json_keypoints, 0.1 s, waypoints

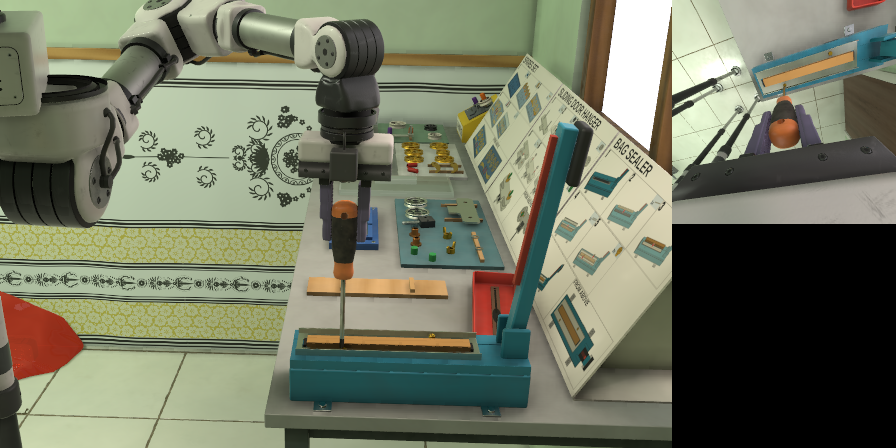R 575 -20 1057, -1 0 -100, 93 -36 -1, 32. Base. Camera 311 -921 1423, 25 90 -36, 96 -27 1
{"arm": {"points": [576.2, -19.8, 1177.3, 551.3, -11.0, 1057.4, 599.4, -29.5, 1057.2]}, "base": [0.0, 0.0, 0.000]}

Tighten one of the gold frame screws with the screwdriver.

{"arm": {"points": [576.4, -19.7, 1172.2, 556.3, -11.4, 1052.3, 594.5, -28.9, 1052.1]}, "base": [-0.4, 0.1, 0.000]}
